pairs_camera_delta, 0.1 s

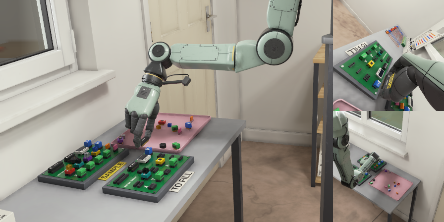R -72 83 1317, -10 91 40, -42 33 -85, 29, tips 19 23 149, 19 88 150, 8 55 76, -13 51 67. Camera 576, -9 -94 -32

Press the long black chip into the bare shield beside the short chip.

position x=-25 y=+21 z=-58 rotation rx=-0.4 ry=+0.8 rz=+0.7 grip=-15 thumb thumb_x=+1 thumb_y=+18 thumb_z=-3 index index_x=+2 index_y=-19 index_z=-4 middle middle_x=+0 middle_y=+0 middle_z=+0 ring ring_x=+0 ring_y=+0 ring_z=+0
